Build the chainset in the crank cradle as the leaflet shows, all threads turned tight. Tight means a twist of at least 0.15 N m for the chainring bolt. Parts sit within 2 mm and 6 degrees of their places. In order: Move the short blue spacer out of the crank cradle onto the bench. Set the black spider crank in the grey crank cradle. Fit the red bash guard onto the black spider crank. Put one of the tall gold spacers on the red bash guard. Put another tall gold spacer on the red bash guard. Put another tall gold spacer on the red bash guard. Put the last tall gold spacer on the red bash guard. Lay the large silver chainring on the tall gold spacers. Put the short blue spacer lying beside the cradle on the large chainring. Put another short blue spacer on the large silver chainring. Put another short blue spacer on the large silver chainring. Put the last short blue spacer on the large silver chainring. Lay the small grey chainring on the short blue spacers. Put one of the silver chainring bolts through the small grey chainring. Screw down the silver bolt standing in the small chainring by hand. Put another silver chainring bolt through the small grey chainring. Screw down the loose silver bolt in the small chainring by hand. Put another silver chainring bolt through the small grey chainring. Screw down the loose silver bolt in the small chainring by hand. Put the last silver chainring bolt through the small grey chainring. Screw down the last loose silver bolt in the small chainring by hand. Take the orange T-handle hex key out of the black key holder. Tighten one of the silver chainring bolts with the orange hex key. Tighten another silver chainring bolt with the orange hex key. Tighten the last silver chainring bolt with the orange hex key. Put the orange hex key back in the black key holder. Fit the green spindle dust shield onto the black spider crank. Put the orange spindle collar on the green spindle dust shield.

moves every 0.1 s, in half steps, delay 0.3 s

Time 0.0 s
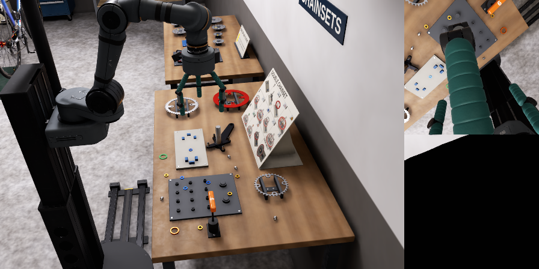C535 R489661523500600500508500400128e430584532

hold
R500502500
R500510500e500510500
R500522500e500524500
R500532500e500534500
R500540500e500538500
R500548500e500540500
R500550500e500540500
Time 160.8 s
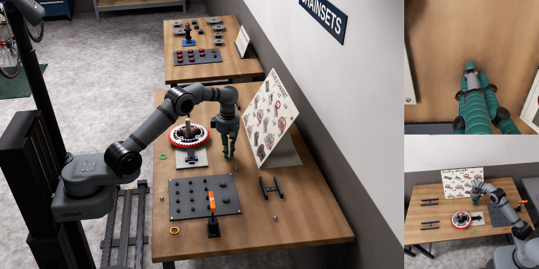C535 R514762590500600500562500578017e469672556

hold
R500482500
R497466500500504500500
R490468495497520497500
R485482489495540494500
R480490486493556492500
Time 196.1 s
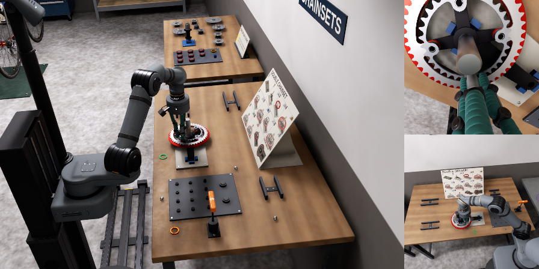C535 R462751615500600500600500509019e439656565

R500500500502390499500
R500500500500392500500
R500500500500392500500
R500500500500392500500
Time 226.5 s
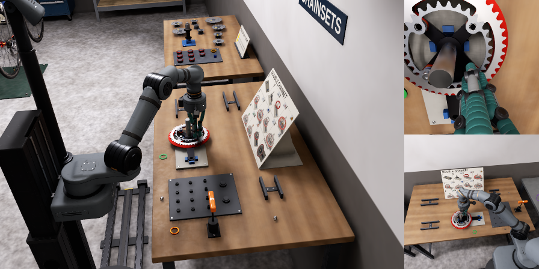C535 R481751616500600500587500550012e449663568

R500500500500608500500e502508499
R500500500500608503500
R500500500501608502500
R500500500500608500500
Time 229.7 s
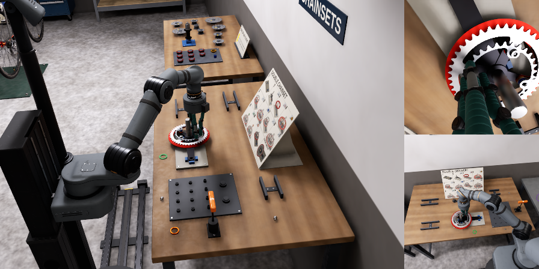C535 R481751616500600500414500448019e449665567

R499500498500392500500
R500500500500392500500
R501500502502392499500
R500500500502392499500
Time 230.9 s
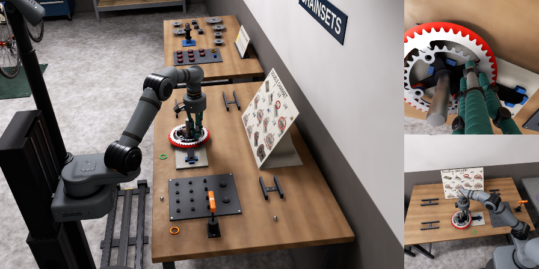C535 R481751616500600500599500488019e449663568

R500500500500392500500
R500500500502392499500e502502499
R500500500502392499500
R499500498500392500500
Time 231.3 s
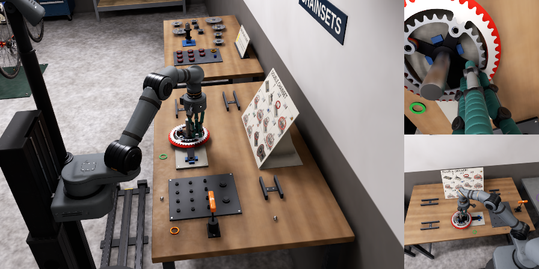C535 R481751616500600500576500565019e449662569

R500500500499392498500
R500500500499398498500
R500500500500438500500
R500500500500478500500
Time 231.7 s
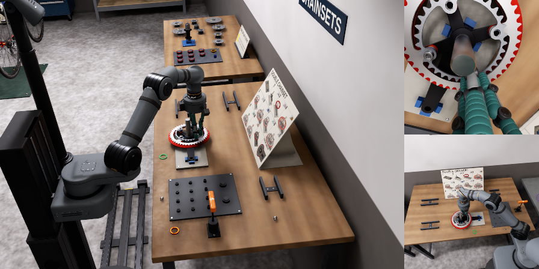C535 R481751616500600500504500600019e449662569

hold
hold
R500498500500502500491
R500498500500506500500
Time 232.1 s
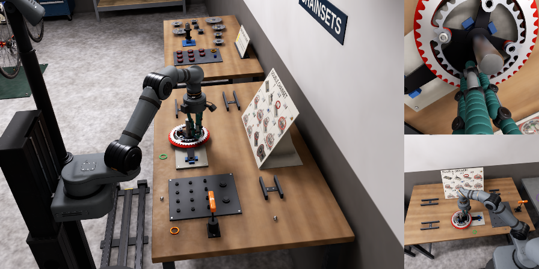C535 R481751616500600500476501597019e449662569

R500500500500526500500
R500500500500550500500
R500500500500578500496
R500500500500598500500e500504497
R500500500501606502496
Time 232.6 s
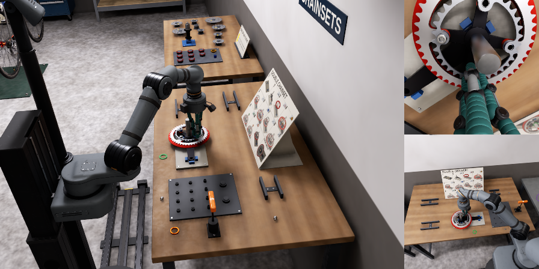C535 R481751616500600500490500599013e449662569

R500500500501610502500
R500500500500610500500
R500500500500608500500
R500500500500608500500e502508499
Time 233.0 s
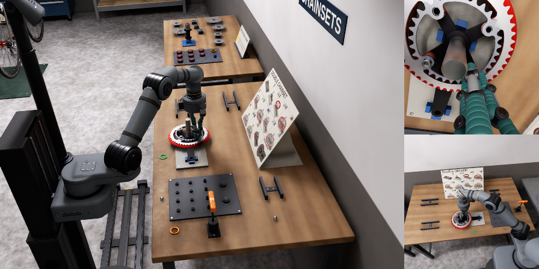C535 R481751616500600500559500581013e449662568

R500500500500608503500
R500500500501608502500
R500500500500608500500
R500500500500608500500
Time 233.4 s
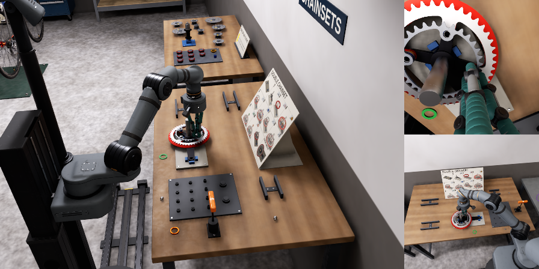C535 R481751616500600500600500501012e449663568

R500500500501608502500
R500500500501608502500
R500500500498610501500e502508499
R500500500498608501500
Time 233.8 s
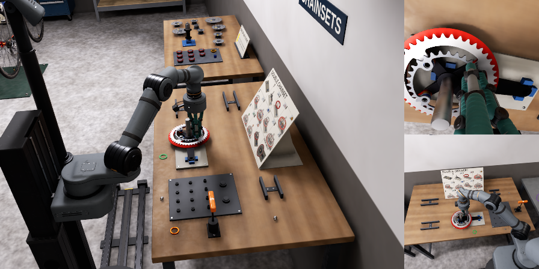C535 R481751616500600500575500434012e449663568

R500500500500608500500
R500500500500608500500
R500500500500608500500
R500500500500608500500
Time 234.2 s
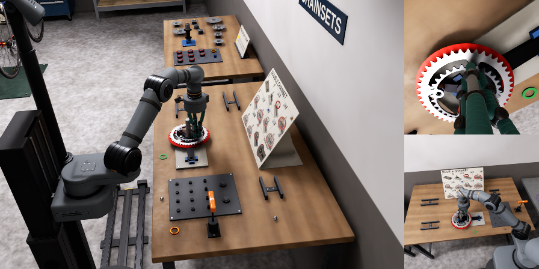C535 R481751616500600500503500400012e449664568

R500500500500608500500e502508499
R500500500500610500500
R500500500500608500500
R500500500500608500500
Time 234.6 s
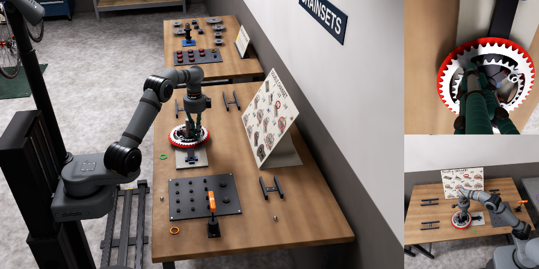C535 R481751616500600500428500430012e449665567

R500500500500608500500
R500500500500608503500
R501500502500602503510e503510497
R500500500500562500506
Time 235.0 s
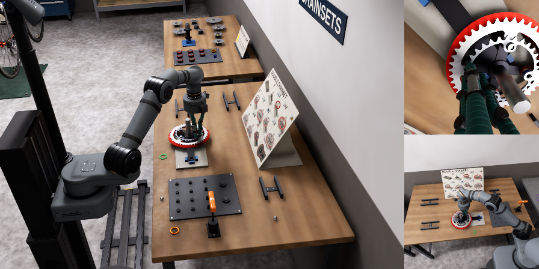C535 R481751616501600500401500516012e449666567

R500500500500522500500
hold
R501502502500494500500
R500500500500474500500
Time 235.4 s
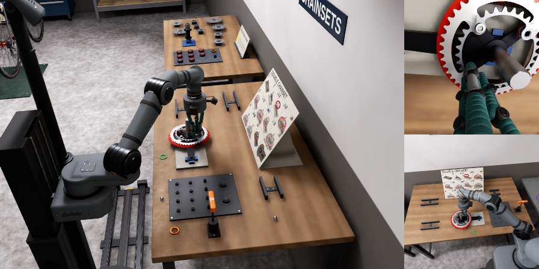C535 R481751616500600500421500561019e450667567

R500500500500448500500
R500500500500420500500
R500500500500402500500
R500500500502394499500
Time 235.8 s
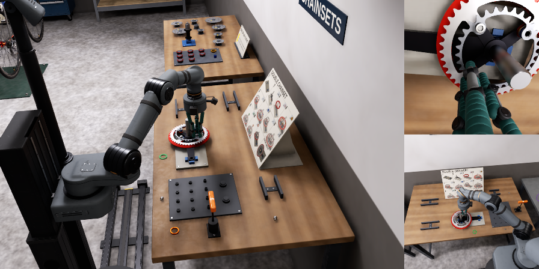C535 R481751616500600500413500549019e450666567

R498500501502392499500
R499500498500392500500
R500500500500392500500
R500500500502392499500
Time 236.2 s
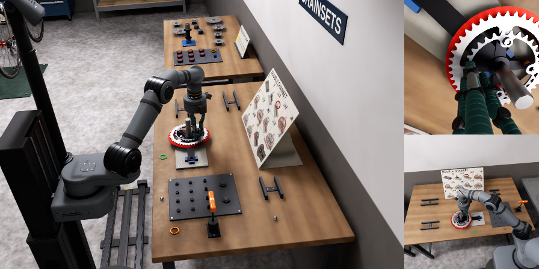C535 R481751616500600500403500477019e450665567

R500500500502392499500
R500500500500392500500e500502500
R501500502499392498500
R500500500500390500500
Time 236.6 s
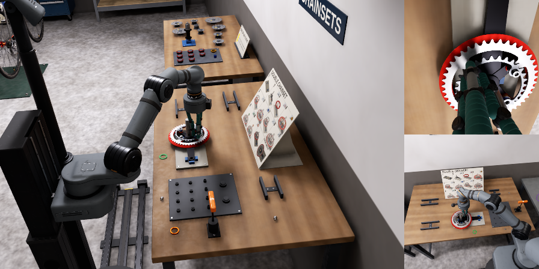C535 R480751616500600500460500408019e449664568

R499500498500390500500
R500500500502392499500
R500500500502392499500
R500500500500392500500
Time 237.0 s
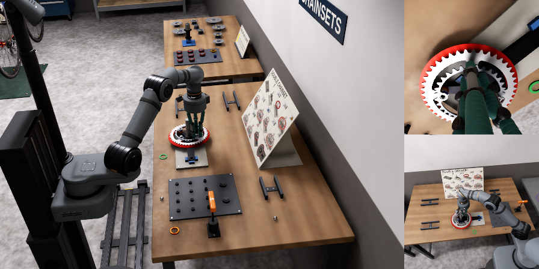C535 R481751616500600500541500409019e449664568

R500500500500392500500
R500500500499392498500
R500500500499392498500e500504503
R500500500500392500500
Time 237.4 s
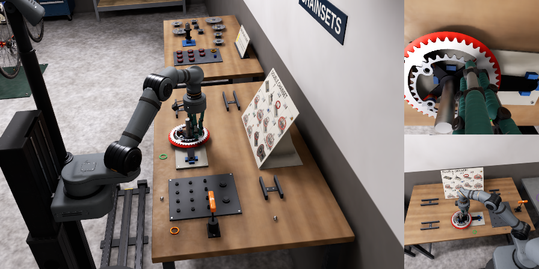C535 R481751616500600500591500458019e449663568

R502500499500392500500
R502500499500392500500
R500500500500392500500
R498500501500390500500
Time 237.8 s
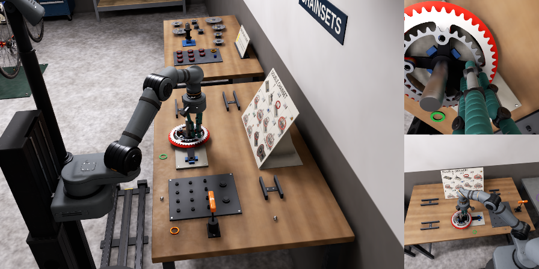C535 R481751616500600500588500548019e449663568

R500500500502390499500
R500500500502392499500
R500500500499400498500
R500500500499438498500
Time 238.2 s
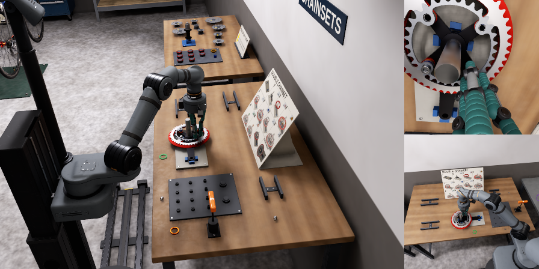C535 R481751616500600500524500597019e449662568

R500500500500478500500
hold
hold
R500500500500502500491
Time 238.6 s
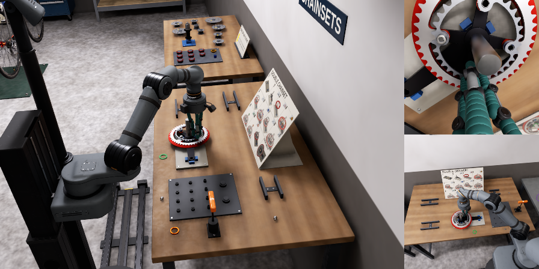C535 R481751616500600500476500597019e449662569

hold
hold
R500500500
hold
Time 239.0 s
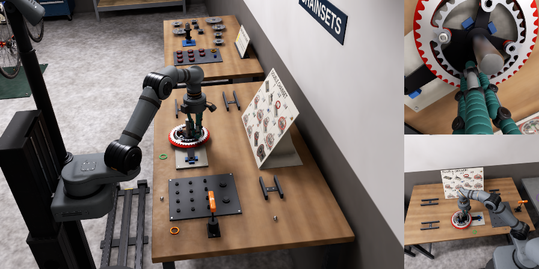C535 R481751616500600500476500597013e449662569

R500500500500500500497
R500500500500504500497
R500500500500524500497
R500500500500550500497e502506499
R500500500500578500497
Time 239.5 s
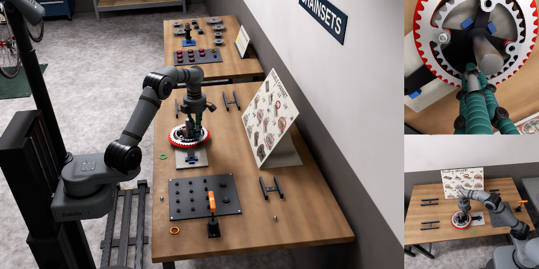C535 R481751616500600500478500597012e449662569

R500500500500598500497
R500500500500608500497
R500500500500608500497
R500500500501608502497
